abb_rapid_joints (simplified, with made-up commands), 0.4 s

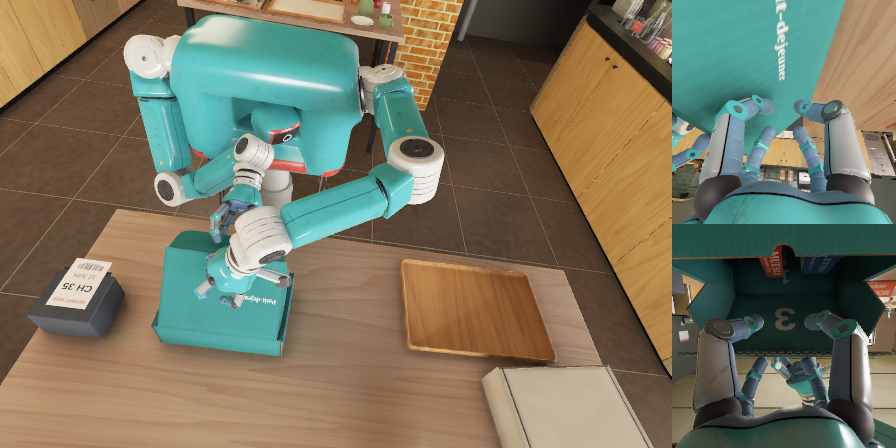R joints 27 -4 -57 122 -41 -102 2, 404 -5 1018, 91 -1 -41, 30 70 65, 63, tips 0 -38 123, 38 0 123, 0 39 123, -38 0 123. L joints 92 31 -81 72 -65 65 100, 515 -6 1024, -6 -44 -90, 68 64 -36, 34, tips 0 24 124, 24 0 123, 0 -24 123, -24 0 123. Torso joints 478. Base. Camera 857 166 1636, -66 5 -75, -8 99 13
T_ROB_R: MoveAbsJ [26.7,-4.3,-56.8,122.0,-40.8,-102.3,1.8], v10, fine, tool0;
T_ROB_R: g_MoveTo 63.2;
T_ROB_R: Set_thumb [0.0,-37.9,123.1];
T_ROB_R: Set_index [38.0,0.0,123.0];
T_ROB_R: Set_middle [0.0,38.7,123.5];
T_ROB_R: Set_ring [-37.6,0.0,122.5];
T_ROB_L: MoveAbsJ [92.0,31.1,-80.9,71.8,-64.6,65.0,100.0], v10, fine, tool0;
T_ROB_L: g_MoveTo 33.9;
T_ROB_L: Set_thumb [0.0,23.6,123.5];
T_ROB_L: Set_index [24.0,0.0,122.9];
T_ROB_L: Set_middle [0.0,-23.6,123.3];
T_ROB_L: Set_ring [-24.0,0.0,123.1];
Set_torso [478.1];
Set_base [0.0,0.0,0.0];

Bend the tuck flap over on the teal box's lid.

T_ROB_R: MoveAbsJ [24.3,-3.0,-56.7,120.8,-38.5,-99.9,3.1], v80, fine, tool0;
T_ROB_R: g_MoveTo 63.0;
T_ROB_R: Set_thumb [0.0,-38.1,123.1];
T_ROB_R: Set_index [38.3,0.0,123.0];
T_ROB_R: Set_middle [0.0,37.9,122.7];
T_ROB_R: Set_ring [-35.6,0.0,123.5];
T_ROB_L: MoveAbsJ [91.9,33.1,-82.4,77.9,-67.8,60.7,103.9], v80, fine, tool0;
T_ROB_L: g_MoveTo 34.0;
T_ROB_L: Set_thumb [0.0,23.7,123.5];
T_ROB_L: Set_index [24.2,0.0,122.9];
T_ROB_L: Set_middle [0.0,-24.3,123.3];
T_ROB_L: Set_ring [-24.1,0.0,123.0];
